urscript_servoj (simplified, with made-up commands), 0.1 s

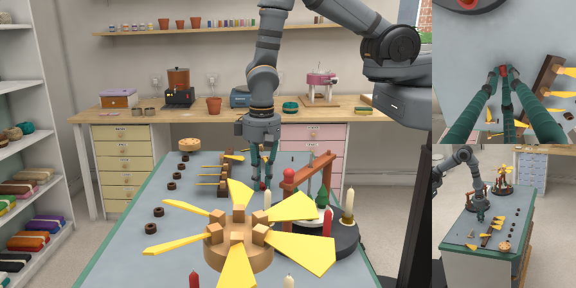R joints -36 28 48 122 -5 11 45, 497 133 846, 0 -1 -100, 61 79 0, 21. Torso joints 823. Base. Camera 526 959 1256, 11 -94 -33, -99 -10 -4
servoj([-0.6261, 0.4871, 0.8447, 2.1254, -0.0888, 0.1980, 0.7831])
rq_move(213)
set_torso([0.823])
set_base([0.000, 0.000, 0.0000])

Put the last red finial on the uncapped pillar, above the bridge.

servoj([-0.5114, 0.3187, 0.8280, 2.1635, -0.0860, 0.1728, 0.8470])
rq_move(255)
set_base([0.000, 0.000, -0.0001])
